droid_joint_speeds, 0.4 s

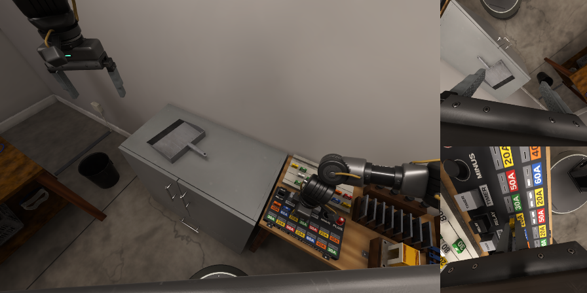R joints 51 48 -91 105 -64 -32 83, 368 -319 55, 0 0 -100, -83 55 0, 8. L joints 132 28 -129 93 -72 36 148, 552 288 507, 0 0 -100, 0 100 0, 110. Torso joints 918. Base. Camera 126 -4 807, 62 -3 -79, -5 -100 0

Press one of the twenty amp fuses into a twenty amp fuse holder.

[-0.07, -0.05, -0.03, -0.17, 0.15, 0.01, -0.16, 1.00, -0.01, -0.02, -0.01, -0.03, 0.00, 0.01, -0.01, 0.00, -0.001, 0.000, 0.000, 0.000]
